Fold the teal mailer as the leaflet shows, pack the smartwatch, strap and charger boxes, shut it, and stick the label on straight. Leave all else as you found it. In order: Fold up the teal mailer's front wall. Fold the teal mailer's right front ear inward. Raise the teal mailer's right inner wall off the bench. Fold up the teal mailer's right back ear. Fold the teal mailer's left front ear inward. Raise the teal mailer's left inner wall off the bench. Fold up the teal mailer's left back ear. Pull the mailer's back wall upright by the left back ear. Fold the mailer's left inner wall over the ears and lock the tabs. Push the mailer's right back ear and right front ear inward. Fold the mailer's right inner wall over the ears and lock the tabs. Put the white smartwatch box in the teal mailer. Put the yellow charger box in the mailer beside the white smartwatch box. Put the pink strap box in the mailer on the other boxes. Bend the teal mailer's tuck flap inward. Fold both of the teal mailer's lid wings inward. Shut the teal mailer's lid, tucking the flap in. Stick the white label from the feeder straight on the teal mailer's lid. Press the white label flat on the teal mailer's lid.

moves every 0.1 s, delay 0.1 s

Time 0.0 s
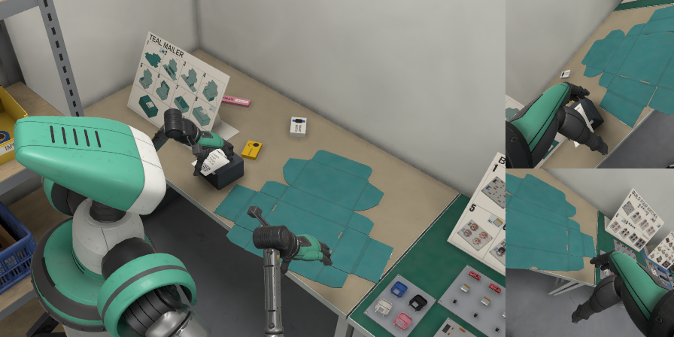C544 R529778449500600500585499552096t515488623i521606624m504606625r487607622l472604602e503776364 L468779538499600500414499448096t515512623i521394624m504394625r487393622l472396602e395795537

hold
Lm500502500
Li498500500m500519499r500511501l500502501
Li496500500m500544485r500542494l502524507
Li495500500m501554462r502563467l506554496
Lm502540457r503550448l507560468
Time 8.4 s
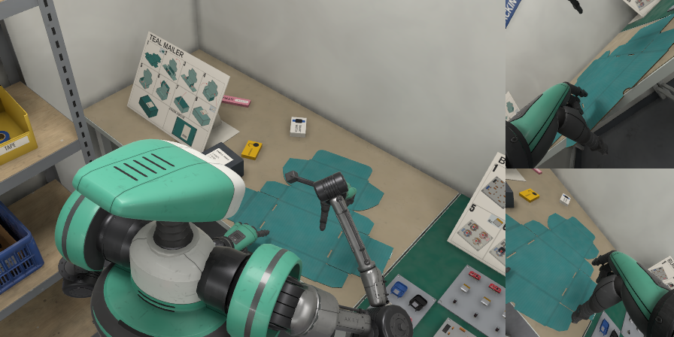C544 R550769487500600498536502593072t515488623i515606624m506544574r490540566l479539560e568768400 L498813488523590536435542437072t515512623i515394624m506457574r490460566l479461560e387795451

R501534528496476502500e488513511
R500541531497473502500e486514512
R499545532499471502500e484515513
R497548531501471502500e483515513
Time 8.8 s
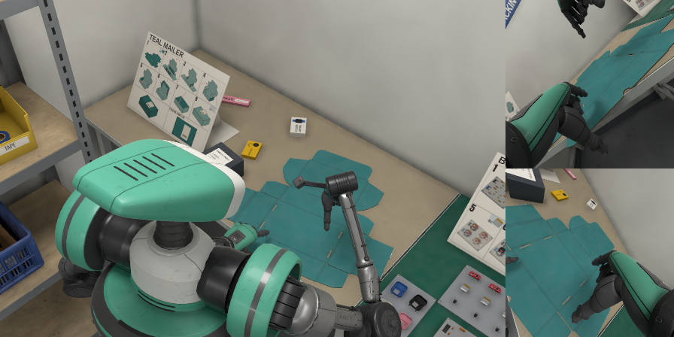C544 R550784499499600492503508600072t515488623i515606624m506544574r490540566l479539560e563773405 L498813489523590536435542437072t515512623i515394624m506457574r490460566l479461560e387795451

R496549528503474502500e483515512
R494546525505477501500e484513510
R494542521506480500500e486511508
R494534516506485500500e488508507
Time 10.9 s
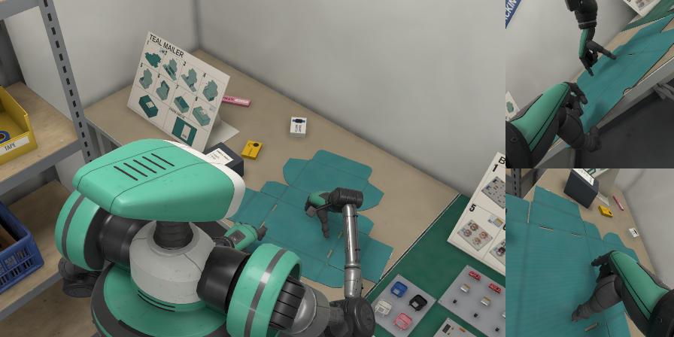C544 R547811514500600500456500590069t515489623i515603625m506544574r490540566l479539560e554780412 L498813489523590536435542437031t516485608i516422608m506457574r490460566l479461560e387795451

Lt500497500i501506498m500500499r500500499l500500499
Lt500502500i499498500m500500501r500500501l500500501
hold
hold
R500502501 L500502501502500499500
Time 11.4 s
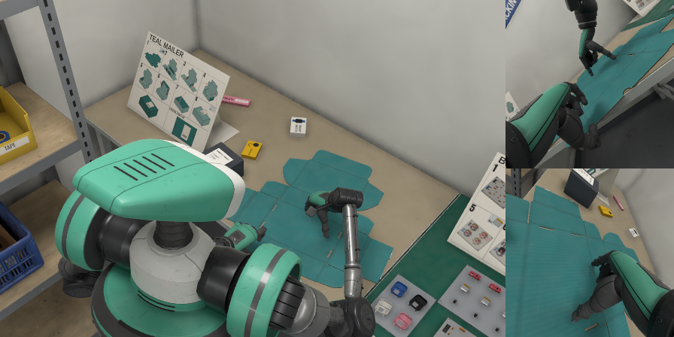C544 R547811514500600500456500590069t515489623i515603625m506544574r490540566l479539560e554780412 L498813489523590536435542437027t516482607i516424607m506457574r490460566l479461560e387795451

R501504501 L501504501503500498500l500500499
R501507502 L502507501505500497500
R501509502 L502509502506500496500
R501510501 L502509502505500497500
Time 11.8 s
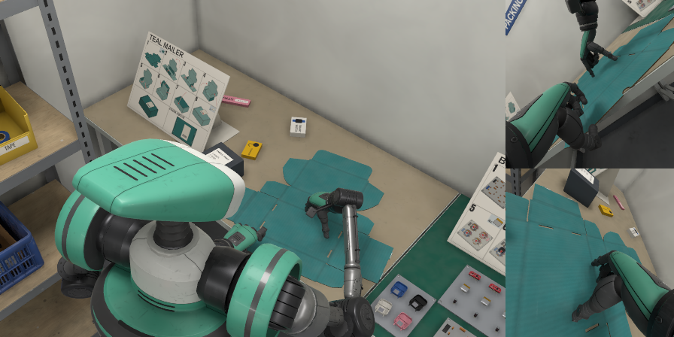C544 R547813515500600500456500590069t515489623i515603625m506544574r490540566l479539560e554780412 L499815489526588541436547439028t516483607i516424607m506457575r490460567l478461559e386795450

R501509500 L501507501504500498500
R500509500
R500511500 L501501500501500499500
R500512499
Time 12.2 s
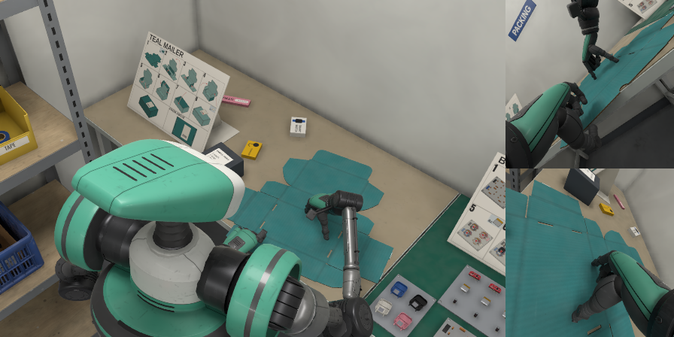C544 R548815515500600501456499590070t515488623i515603625m506544574r490540566l479539560e553780412 L499817490528585545438552441028t516483607i516424607m506457575r490460567l478461559e385795449

R501513499t500502501
R501513499i500502499
Rt501503501
Rt501504501
Ri500503499
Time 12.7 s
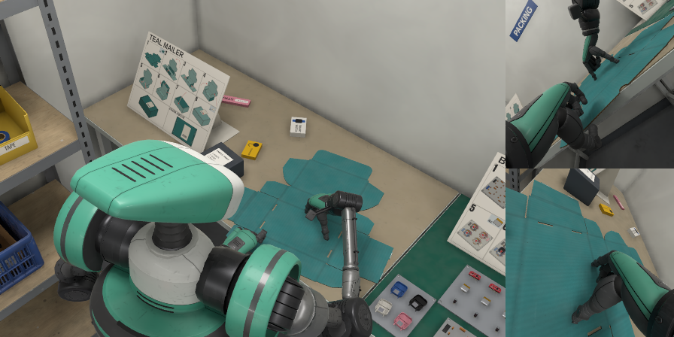C544 R547815515500600502456499590071t515487623i515602625m506544574r490540566l479539560e553780412 L499817490528584545438552441028t516483607i516424607m506457575r490460567l478461559e385795449

Rt501505502
Ri500504499
Rt501506502
L502501503
Rt501506502
hold
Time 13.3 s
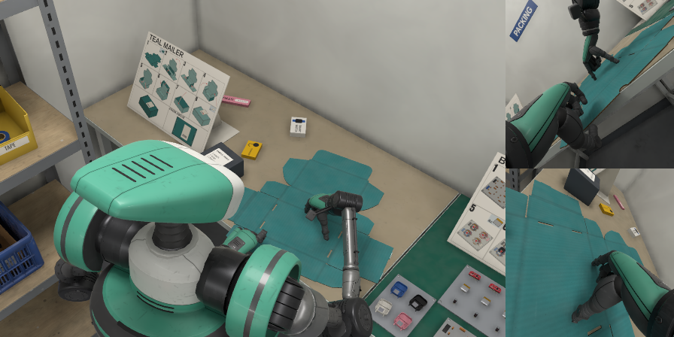C544 R548815515500600501456499590071t515488623i515604624m506544574r490540566l479539560e553780412 L500817490528584545438552441028t516483607i516424607m506457575r490460567l478461559e386795449

Rt501506502
hold
Rt501507502
R500513499499501500500 L501502502
R500514500 L501504502501500500500
Rt501507502 L502507503
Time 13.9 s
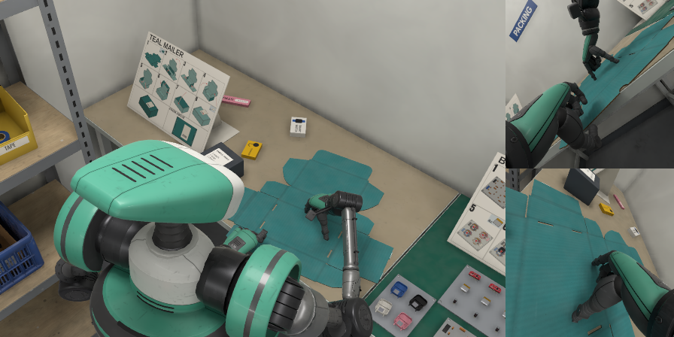C544 R548815515500600501456499590070t515489623i515604624m506544574r490540566l479539560e553780412 L500818490529584546438553442028t516483607i516424607m506457575r490460567l478461559e386795449

R501515500 L502510504502500499500
L504509507
L505506509501500499500
Rt501508502 L506502512
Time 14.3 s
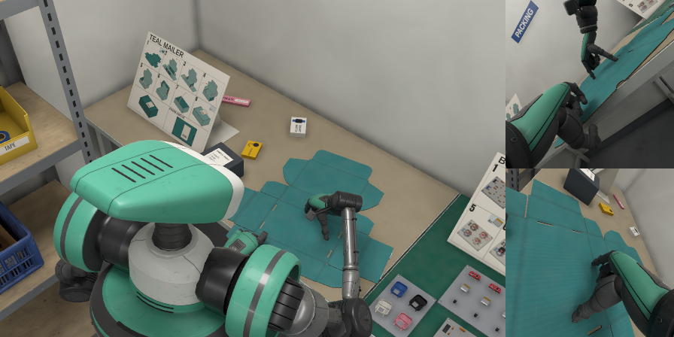C544 R548815515500600501456499590070t515488623i515604624m506544574r490540566l479539560e553780412 L501821492530583548439555443028t516483607i516424607m506457575r490460567l478461559e386795449

L506500512
L506497510498500501500
L505494508496500502500
Rt501509502 L504492507493500504500
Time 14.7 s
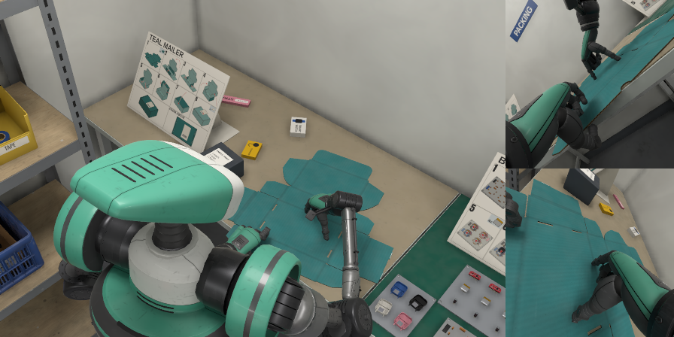C544 R548815515500600501456499590071t515488623i516604624m506544574r490540566l479539560e553780412 L503819495529584546439553442028t516483607i516424607m506457575r490460567l478461559e389795451

Ri499501499 L503493506490500506500
L504492507488500507500
Rt502510503 L504491507487500507500
L505487508489500506500
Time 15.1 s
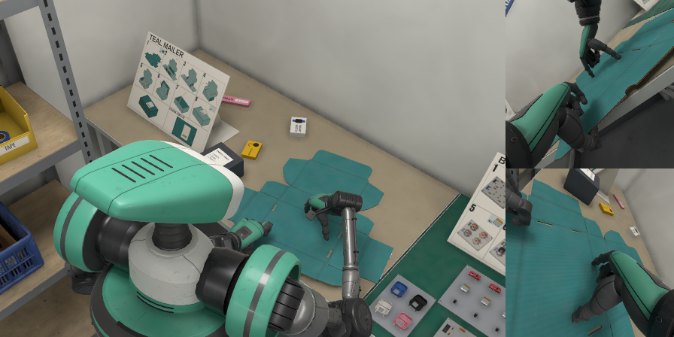C544 R548815515500600501456499590071t515488623i515605623m506544574r490540566l479539560e553780412 L503817496521592533435538435029t517484607i516424607m506457575r490460567l478461559e393796456

Rt502509502i499500500 L506482509494501504500t499498499
R500515499i499498501 L506480510
Ri500496501 L506484509499501501500t499497498
Rt501507502i500494502 L505489507
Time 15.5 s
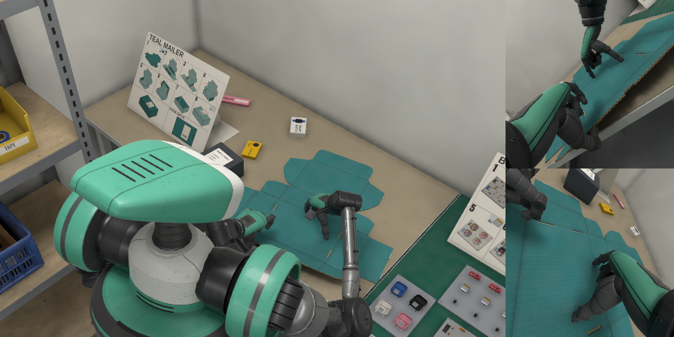C544 R547815515500600501456499590071t515488623i514605623m506544574r490540566l479539560e553780412 L504811499518594528432533434029t516484607i516424607m506457575r490460567l478461559e397796460

Rt501506501i500493502 Lt499497498
Ri501491503 L502497503500500500500
Ri501490503
Ri501489503 Lt500498498
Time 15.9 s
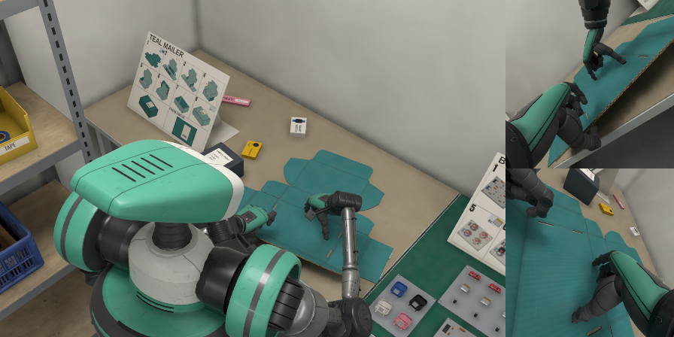C544 R547815515500600501456499590071t515488623i514605624m506544574r490540566l479539560e553780412 L505810500519594527432532434028t516483607i516424607m506457575r490460567l478461559e398795461

Ri501488503
Ri501487503
Ri501486503
Ri502485503
L502499501t500499498
